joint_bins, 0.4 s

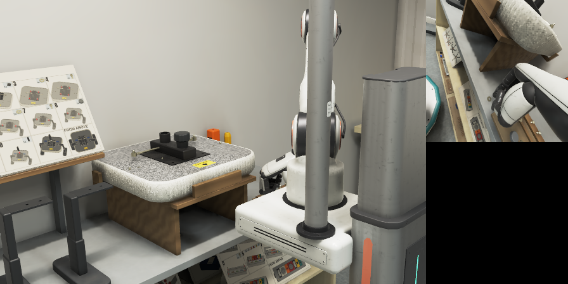R joints 54 37 123 51 52 -164, 405 -236 45, 3 2 -100, 77 63 3, 0, tips 29 63 130, 22 83 181, 9 62 106, -14 57 94, -32 55 85. Torso joints 542. Base. Camera -692 1026 748, 72 -64 -27, -67 -74 -3

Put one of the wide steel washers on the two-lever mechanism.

128 128 128 128 128 128 173 124 77 147 128 159 124 128 128 128 128 128 128 130 128 128 128 128 128 128
